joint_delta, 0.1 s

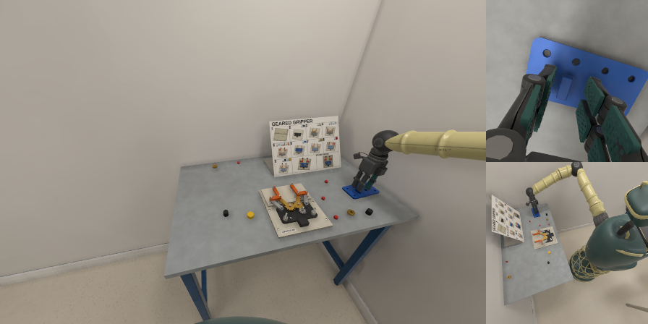R joints 138 57 24 94 114 67 0, 731 -539 51, 0 0 -100, 31 -95 0, 36. Torso joints 559. Base. Camera 139 2 575, 82 3 -57, 4 -100 0

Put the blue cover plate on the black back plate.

R499500500501499498501500 B500500500
